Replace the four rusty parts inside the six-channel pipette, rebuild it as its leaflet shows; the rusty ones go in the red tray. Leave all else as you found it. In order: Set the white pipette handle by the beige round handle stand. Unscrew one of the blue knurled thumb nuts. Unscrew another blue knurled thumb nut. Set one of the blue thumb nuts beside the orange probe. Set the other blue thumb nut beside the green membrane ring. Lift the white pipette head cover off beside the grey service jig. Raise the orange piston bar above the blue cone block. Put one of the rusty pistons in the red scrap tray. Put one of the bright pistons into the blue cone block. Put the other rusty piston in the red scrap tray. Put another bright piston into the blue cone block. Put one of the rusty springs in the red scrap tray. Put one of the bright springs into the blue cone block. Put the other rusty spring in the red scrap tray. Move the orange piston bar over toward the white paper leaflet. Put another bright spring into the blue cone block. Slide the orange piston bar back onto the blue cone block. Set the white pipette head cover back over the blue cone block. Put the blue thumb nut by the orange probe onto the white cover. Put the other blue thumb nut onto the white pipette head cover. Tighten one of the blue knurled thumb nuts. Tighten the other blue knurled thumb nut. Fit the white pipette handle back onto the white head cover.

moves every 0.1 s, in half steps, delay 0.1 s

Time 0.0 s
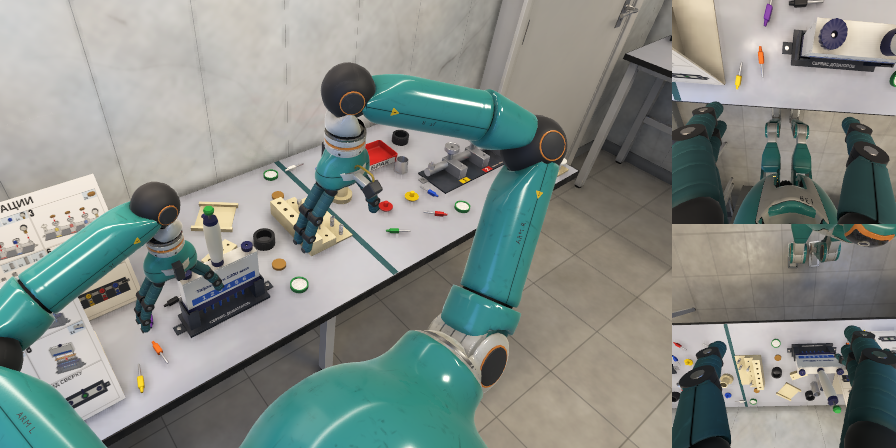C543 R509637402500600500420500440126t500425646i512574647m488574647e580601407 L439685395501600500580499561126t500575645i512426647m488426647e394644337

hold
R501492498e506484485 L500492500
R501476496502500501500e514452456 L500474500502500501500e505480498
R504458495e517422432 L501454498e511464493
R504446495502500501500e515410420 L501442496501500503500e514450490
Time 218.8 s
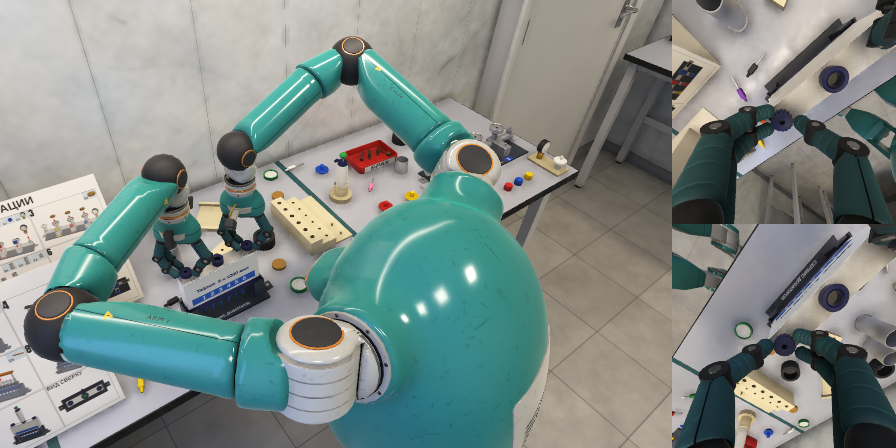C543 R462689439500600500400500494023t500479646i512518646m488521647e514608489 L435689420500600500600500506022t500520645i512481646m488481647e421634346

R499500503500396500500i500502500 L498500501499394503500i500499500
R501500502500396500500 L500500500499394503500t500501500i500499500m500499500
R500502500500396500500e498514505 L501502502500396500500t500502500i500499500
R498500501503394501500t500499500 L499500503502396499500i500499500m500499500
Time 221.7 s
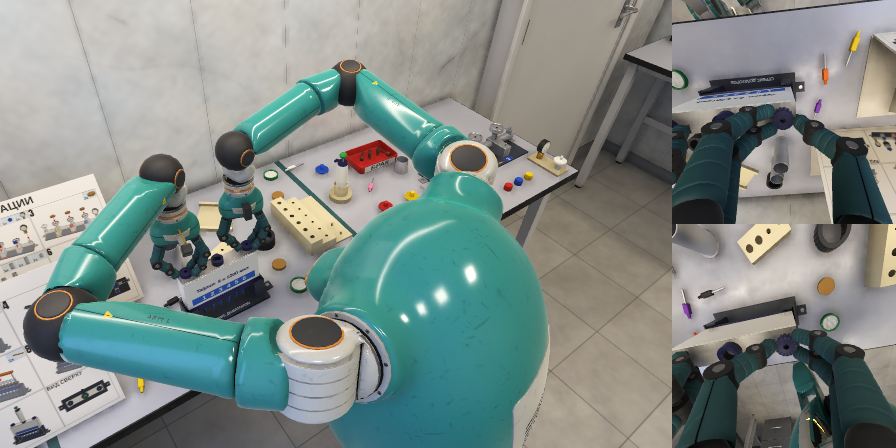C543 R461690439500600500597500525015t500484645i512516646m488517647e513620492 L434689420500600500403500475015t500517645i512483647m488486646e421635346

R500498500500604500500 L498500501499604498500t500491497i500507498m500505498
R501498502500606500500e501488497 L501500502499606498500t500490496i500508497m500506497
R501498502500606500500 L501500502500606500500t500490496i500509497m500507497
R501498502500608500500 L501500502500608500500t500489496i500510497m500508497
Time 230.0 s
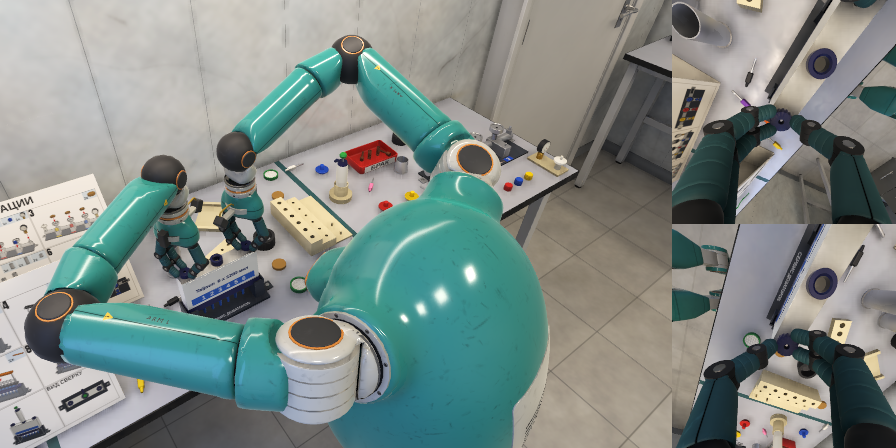C543 R462690439500600500408500540014t500485645i512516646m488517646e514606487 L434689420500600500592500460014t500515645i512484647m488485646e421635346

Rt500510496i500494498m500493498 Lt500489496i500510497m500509497
Rt500503499i500498499m500497499 Lt500496499i500504499m500503499
R500498500500496500500t500499500i500501500m500501500 L503500501500496500500t500501500i500499500m500499500
R500500500500484500500t500498500i500502500m500502500 L501500502500482500500t500502500i500498500m500498500
R498500501500466500500t500497500i500503500m500503500 L501500502500464500500t500503500i500497500m500497500
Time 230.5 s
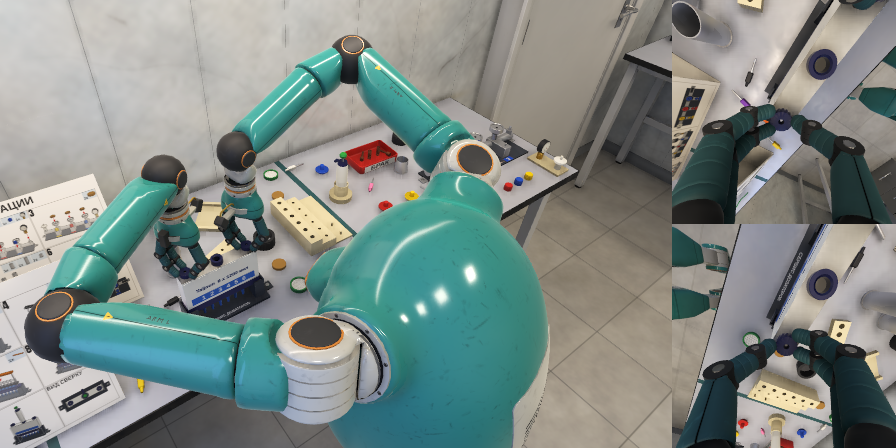C543 R462690439500600500406500535018t500482646i512517646m488518646e514606488 L435689420500600500594500465018t500517645i512482647m488483647e421635346

R499500503500436500500i500503500m500503500 L501500502501436502500t500503500i500497500m500497500
R502500504500408500500t500498500i500502500e502512508 L498500501501408502500
R502500504500398500500t500499499m500501500 L498500501501396502500e500494500
R499500503501396502500 L498500501500394500500
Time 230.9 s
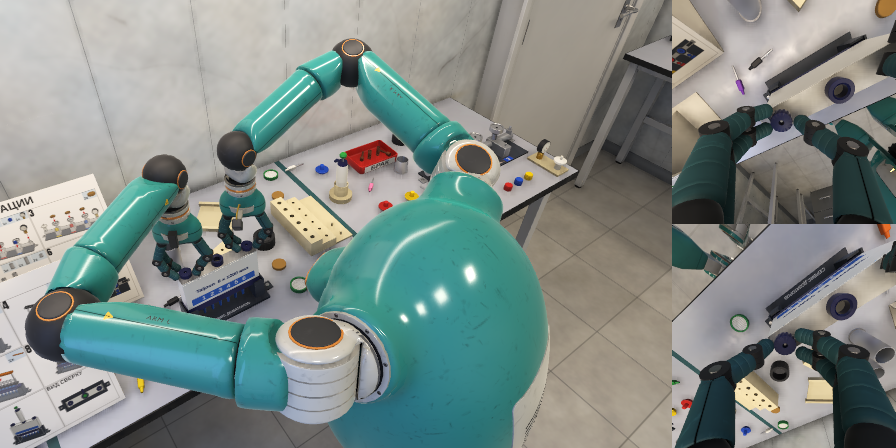C543 R462690440500600500403500474023t500480646i512520646m488521646e514609489 L435690420500600500597500526023t500520645i512479647m488480647e421635347

R498500501501394502500t500498500 L499498503501396502500t500501500
R500502500502394499500i500501500e498514505 L501502502501396502500t500502500
R498500501502394499500 L498500501501394502500
R498500501500394500500 L497500499500394500500
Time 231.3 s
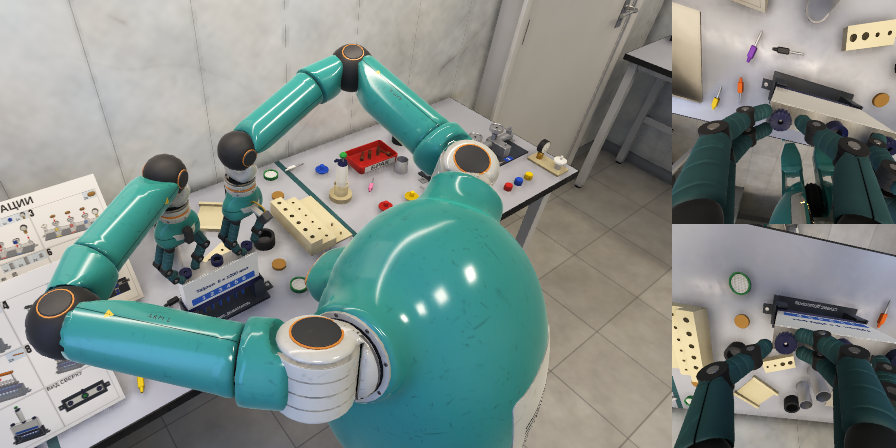C543 R462690440500600500460500408025t500478645i512521646m488521646e514612491 L434689420500600500540500592025t500522645i512479647m488479647e421635347

R498500501500396500500e499510503 L497498499500394500500
R498500501502394499500 L498500501501394502500
R499500498502394499500 L498500501501394502500
R499500498500394500500e499512503 L499500498501396502500
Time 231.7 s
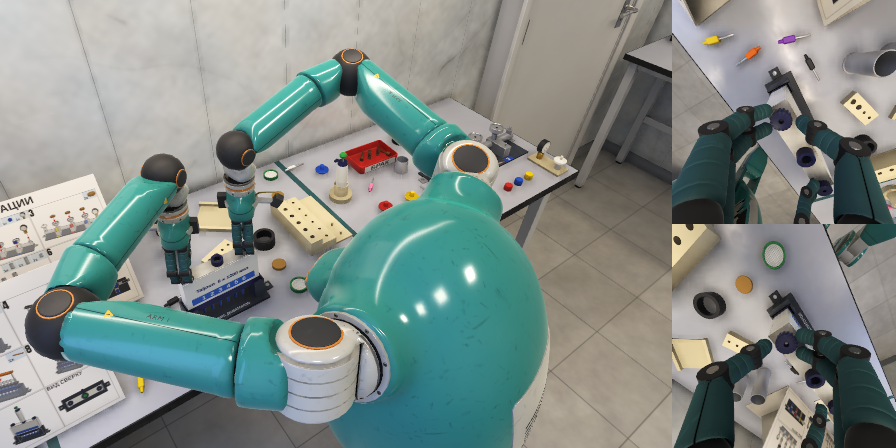C543 R461690440500600500528500404025t500478645i512521646m488521646e514616491 L434689421500600500471500596025t500522645i512479647m488479647e421635347

R497500499500394500500 L499500498500396500500
R498500501500396500500 L499500498500394500500
R499500498500396500500e498508501 L497500499501394502500
R499500498500394500500 L497500499501394502500
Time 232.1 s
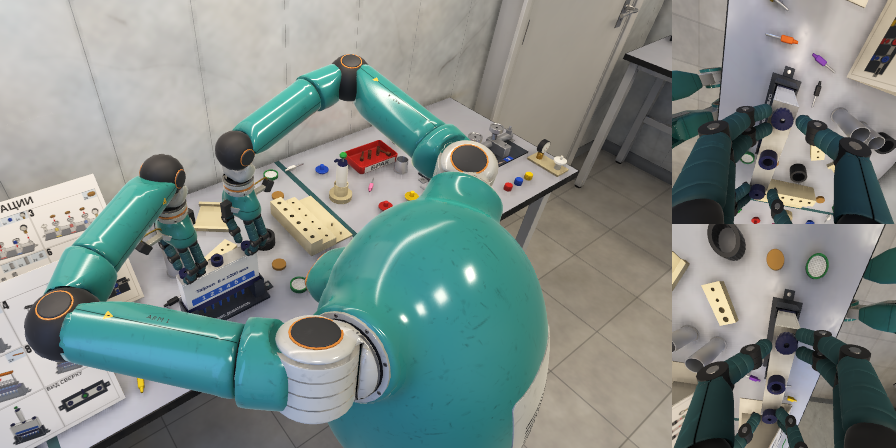C543 R461689440500600500593500462025t500478645i512521646m488521646e514618492 L434689420500600500407500537025t500522645i512479647m488479647e421635346

R501500497502394499500 L499500498500394500500
R501500497500396500500e500508500 L501500497500396500500
R499500498500396500500 L502500499501396502500
R500500500500402500500 L502500499501402502500
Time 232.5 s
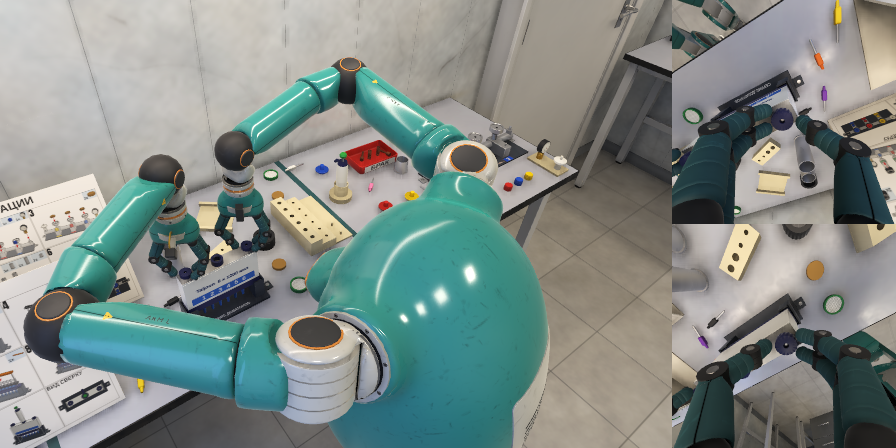C543 R461689439500600500592500539025t500478645i512521646m488521646e513620492 L434689420500600500408500461025t500522645i512479647m488479647e421635346

R502502499500438500500 L502502499500438500500
R500500500501478502500
R500500500
hold
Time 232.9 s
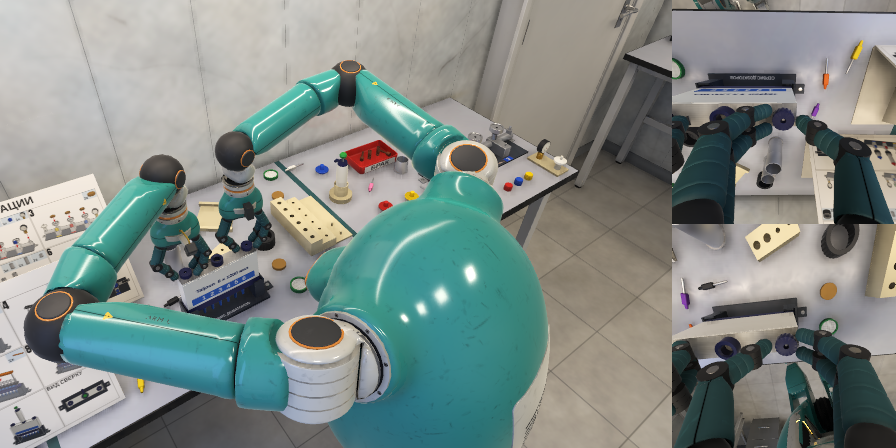C543 R461690439500600500583500555025t500478645i512521646m488521646e513621492 L434689420500600500417500445025t500522645i512479647m488479647e421635346

Rt500504500i500496500m500496500 Lt500496500i500505500m500504500
Rt500505500i500495500m500495500 Lt500495500i500506500m500505500
Rt500505500 Lt500495500i500506500m500505500
Rt500505500i500495500m500499500 Lt500501500i500506500m500505500
R500500500500504500500t500502500i500495500 L500500500500502500500t500501500i500501499m500505500
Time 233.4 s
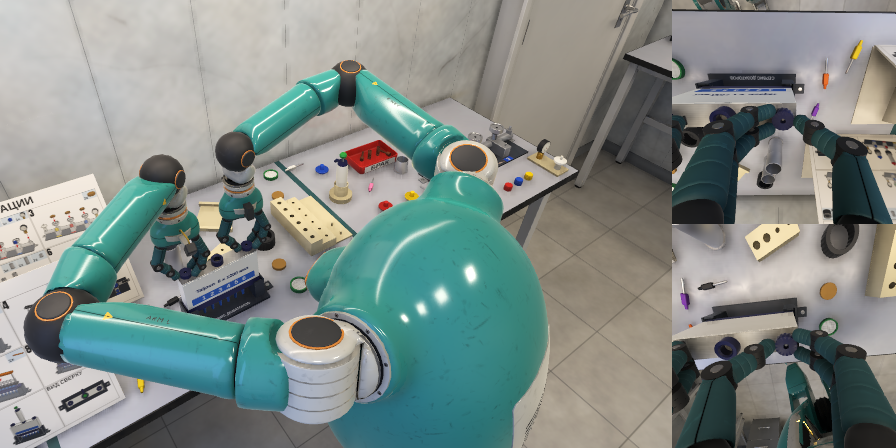C543 R461690439500600500583500555017t500483646i512517647m488518647e513621492 L434689420500600500417500445018t500519646i512484648m488484647e421635346

R500500500500512500500t500503499i500498499m500497499 L500502500500512500500t500495498i500504498m500503499
R500500500500524500500t500509496i500495497m500492497 L497502499500526500500t500487496i500508497m500506498
R498500501500556500500t500512495i500492497m500490497e499488498 L498500501500556500500t500482493i500513495m500510495
R498500501500590500500 L498500501499588498500t500488496i500511497m500507497
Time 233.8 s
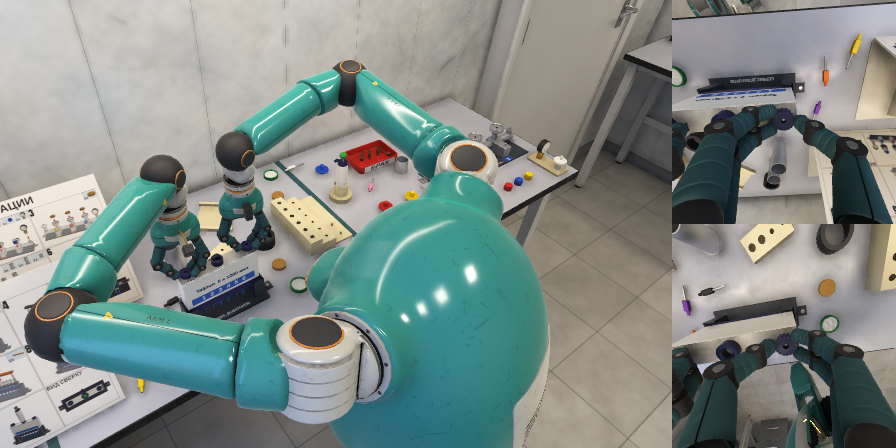C543 R461690439500600500594500534014t500484645i512515646m488516646e513620492 L434689420500600500406500466015t500517645i512484647m488486647e421635346

R499498503500604500500 L501500502499604498500i500511496
R499498503498606501500i500492497e504488498 L501500502500606500500
R501500502498608501500 L501500502500608500500
R501500502500608500500 L501500502500608500500
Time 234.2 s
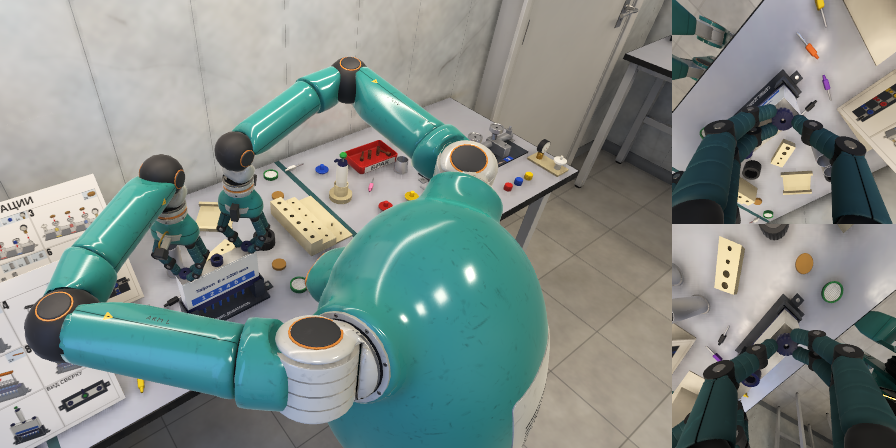C543 R461690440500600500590500457014t500485645i512515646m488516646e514618492 L434689420500600500410500543015t500517645i512484647m488486646e421635346

R501500502500606500500e501488497 L501500502499606498500
R500498500500606500500 L501500502499606498500
R500498500500608500500 L501500502500608500500t500488495i500512496m500508497
R500500500498608501500e501484497 L503500501500608500500
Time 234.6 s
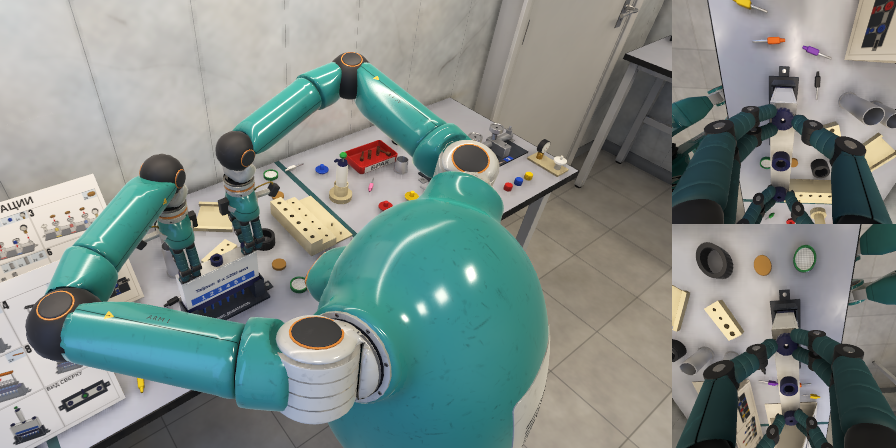C543 R461690440500600500531500405014t500484645i512515646m488516646e514616491 L434689420500600500469500595015t500517645i512484647m488486646e421635347

R502500499498606501500t500512495i500491497m500491497 L503500501499606498500t500487495
R502498499500606500500t500514494i500490496m500489496 L503500501499606498500i500513495m500509497e500494500
R500498500500608500500t500515494i500489496m500488496 L503500501499608498500t500485494i500515494m500510496
R499500498500606500500t500510496i500492497m500492497 L504500500499608498500m500511496
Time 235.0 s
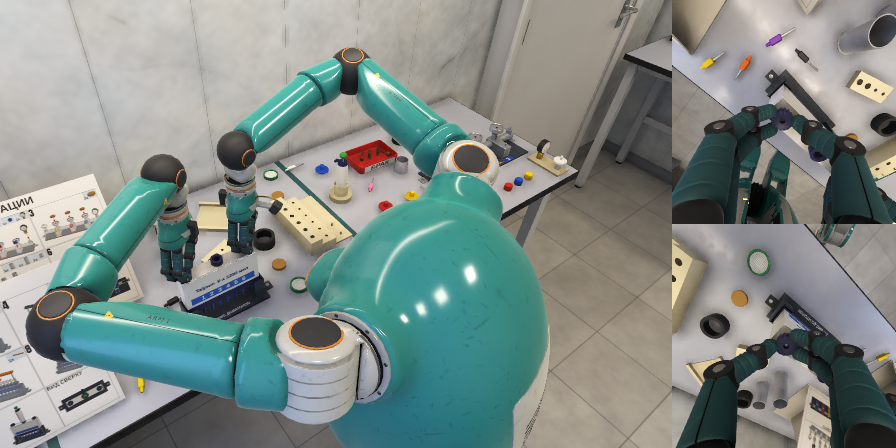C543 R462690440500600500462500408014t500484645i512515646m488516646e514613491 L434689420500600500538500592015t500517645i512484647m488486646e421635347

R501500497500606500500t500511495m500492497e499484494 L504500498499606498500
R501498497500608500500t500513495i500491497m500491497 L504500498501606497500m500511495
R499500498498606501500t500515493i500490496m500490496 L502500499501606497500
R499500498498606501500t500516493m500489496e501482493 L502500499500608500500
